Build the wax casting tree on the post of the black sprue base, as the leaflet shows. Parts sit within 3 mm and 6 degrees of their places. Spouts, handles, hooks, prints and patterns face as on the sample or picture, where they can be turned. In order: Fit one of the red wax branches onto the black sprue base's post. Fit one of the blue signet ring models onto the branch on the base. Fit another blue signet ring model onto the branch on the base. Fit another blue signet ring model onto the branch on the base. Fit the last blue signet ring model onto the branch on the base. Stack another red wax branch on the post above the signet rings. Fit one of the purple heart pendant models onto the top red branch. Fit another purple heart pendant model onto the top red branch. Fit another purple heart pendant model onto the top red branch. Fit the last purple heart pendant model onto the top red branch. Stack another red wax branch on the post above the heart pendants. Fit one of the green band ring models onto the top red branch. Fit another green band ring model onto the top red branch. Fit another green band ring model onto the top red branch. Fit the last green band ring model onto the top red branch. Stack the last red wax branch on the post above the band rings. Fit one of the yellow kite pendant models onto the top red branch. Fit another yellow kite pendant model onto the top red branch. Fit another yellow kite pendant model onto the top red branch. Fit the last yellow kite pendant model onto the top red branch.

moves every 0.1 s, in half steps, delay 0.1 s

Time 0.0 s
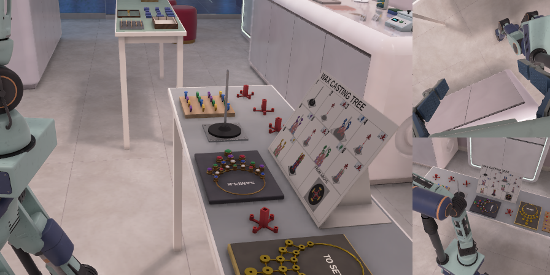C527 R390554589500600500496500400138e393505503

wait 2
Re513502501
Re521502503
Re527504504
Re527504504
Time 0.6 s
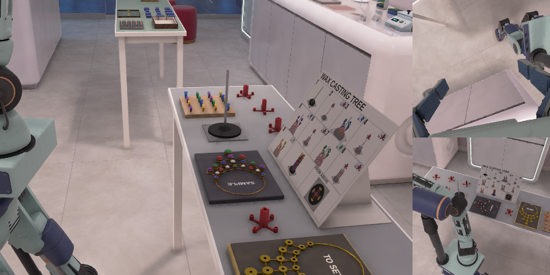C527 R390554589500600500496500400138e397505503

Re531506506
R500502500e534508508
Re541510511
R507508493499500498460e539508500
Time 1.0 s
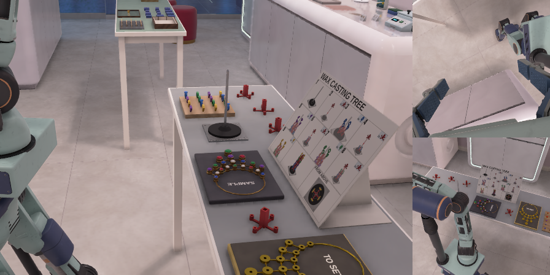C527 R390554589500600500496500400138e402506504

R521528474501504497460e519498468
R533544456499508496460e505492443
R541548446499508496460e506494438
R546548450499508496460e522500444
